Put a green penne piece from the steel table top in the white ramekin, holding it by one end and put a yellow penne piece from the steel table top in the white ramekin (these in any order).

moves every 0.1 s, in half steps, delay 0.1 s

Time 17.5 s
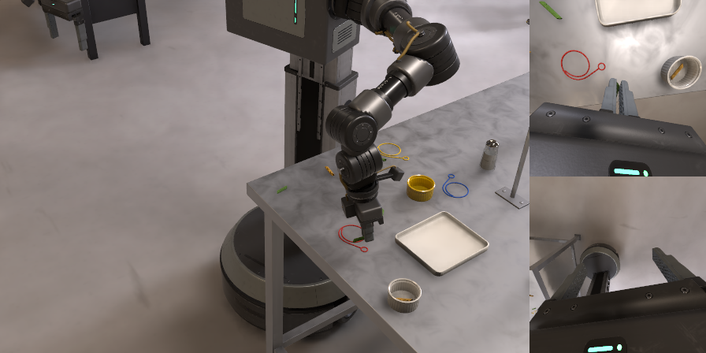C537 R367701659500600500421500562110e382621719 L556755524518598504518501402006e581660561

L553508412498542487500
L553510412498544487500
L550508412497542489500
L546508422496538490500e463542495
L538508436497532492500
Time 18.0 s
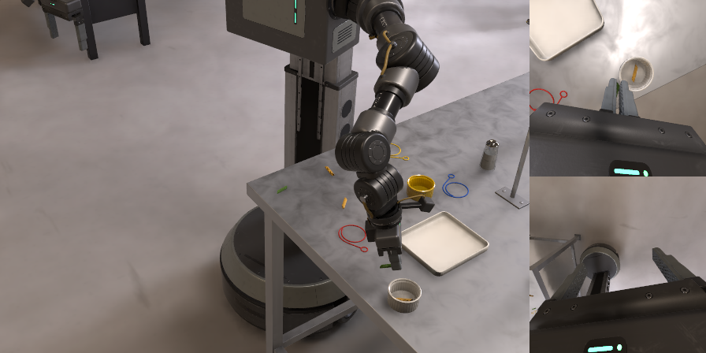C537 R367701659500600500421500562110e382621719 L569756504527596496484501401006e570664559

L524506462497520494500
L508504483
hold
hold
hold
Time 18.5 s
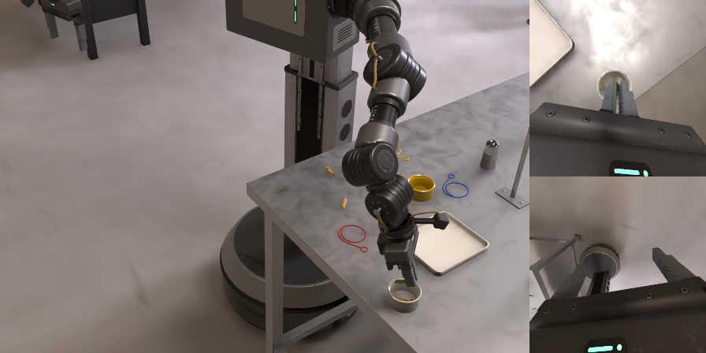C537 R367701659500600500421500562110e382620719 L574757495530595490469500405006e565670558

L500524500
L500546500
L500556500
L499544499
L499528501
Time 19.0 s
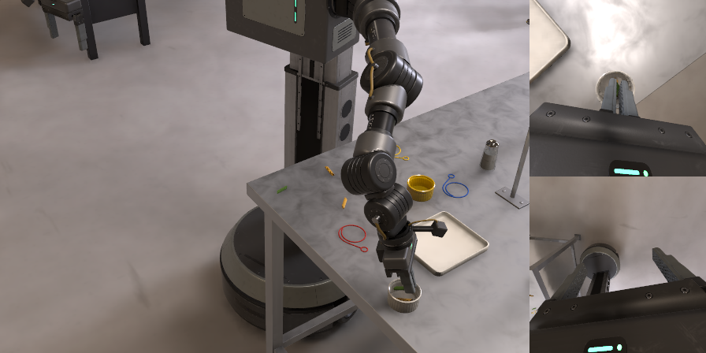C537 R367701659500600500421500562110e382620719 L574764495530595490469500405006e564675559

hold
hold
hold
hold
L500500500500500500508
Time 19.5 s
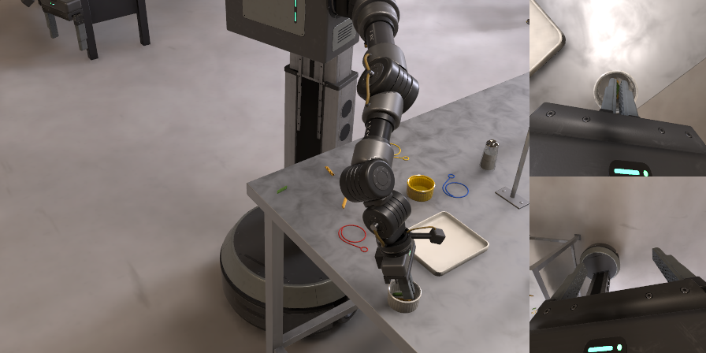C537 R367701659500600500421500562110e382620719 L574767495530595490469500405006e563678559

hold
hold
hold
L500484500
L500460500
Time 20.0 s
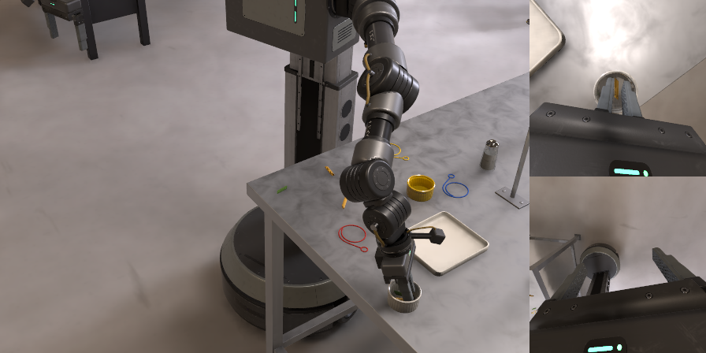C537 R367701659500600500421500562110e382620719 L574767495530595490469500405014e563678559

L499430504
L500408514
L499398530
L499404550
L498420557
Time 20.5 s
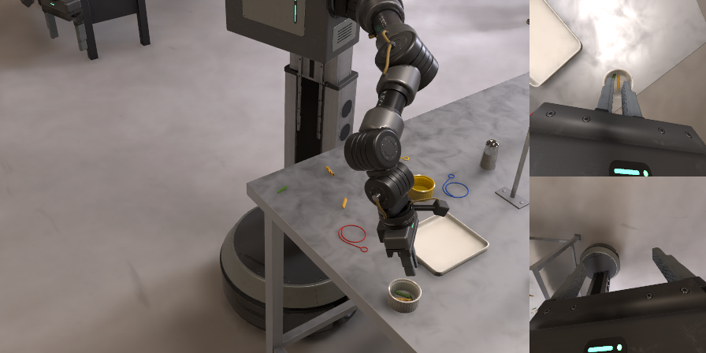C537 R366701659500600500421500562110e382620719 L574748498530595490469499405014e571664559

L499436552
L499456535
L499478518
hold
hold
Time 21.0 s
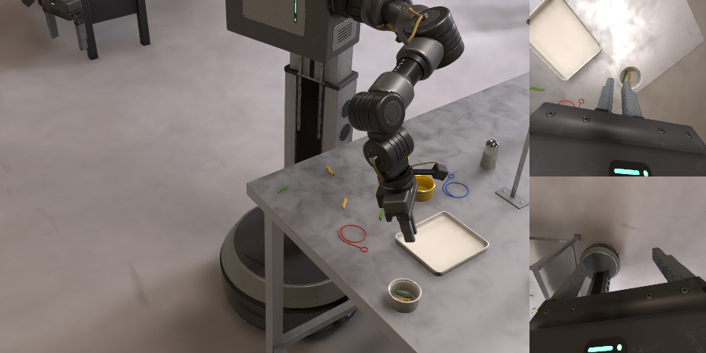C537 R367701659500600500421500562110e382620719 L573737507530595490469499405014e583652562

hold
hold
hold
hold
hold
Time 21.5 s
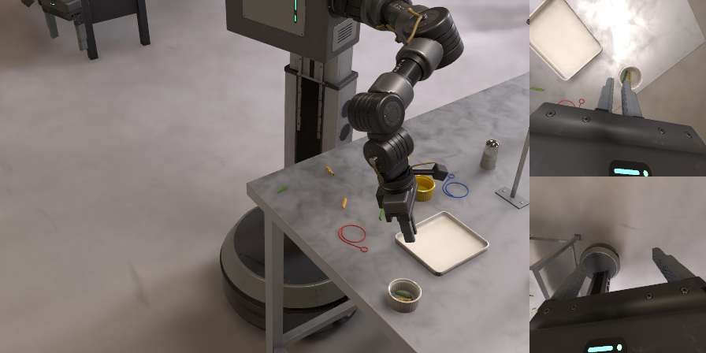C537 R367701659500600500421500562110e382620719 L574737507530595490469500405014e583652562

hold
hold
hold
hold
hold
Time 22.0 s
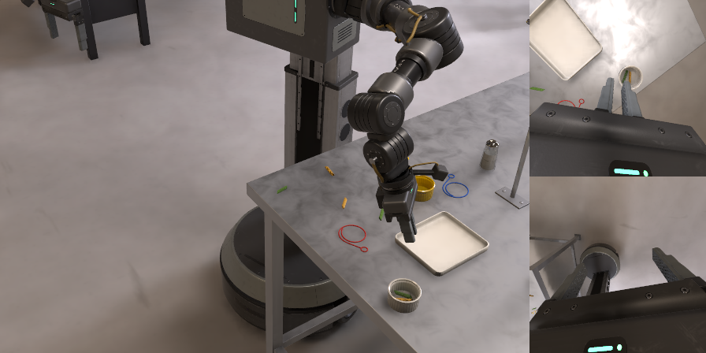C537 R367701659500600500421500562110e382620719 L573737507530595490469500405014e583652562

done
